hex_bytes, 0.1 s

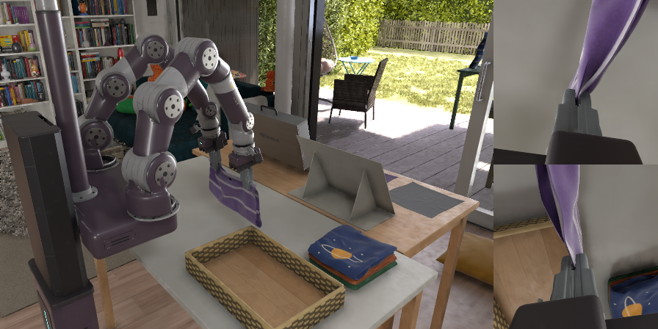R 2 561 1202, 9 99 11, 77 -14 62, 3. L -113 568 1380, 12 99 6, -77 13 -63, 4. Base. Camera 1602, 0 38 93, 100 0 0

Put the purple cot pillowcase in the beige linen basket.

800800800800800800FFF800800800800800800FE17BA67E7FF
